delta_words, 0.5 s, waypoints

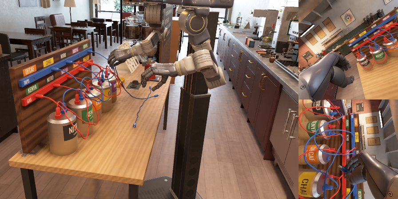R -203 388 1501, -59 66 46, -74 -22 -64, 12, tips 15 36 124, 21 63 126, 4 62 126, -13 56 122, -28 57 109. L 17 337 990, -46 87 15, 87 48 -9, 26, tips 15 -26 124, 21 -67 125, 4 -67 125, -12 -68 122, -28 -69 109. Base. Camera 734, 2 37 93, 100 -4 0

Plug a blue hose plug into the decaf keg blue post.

R left 6 down 3 away 10 tipaway 0 close 12t502521492i499486495m500492497r500499500 L left 6 up 2 away 10 tipnear 1 open 1t500500500i500499500m500500500r500500500l500500500 B500499500
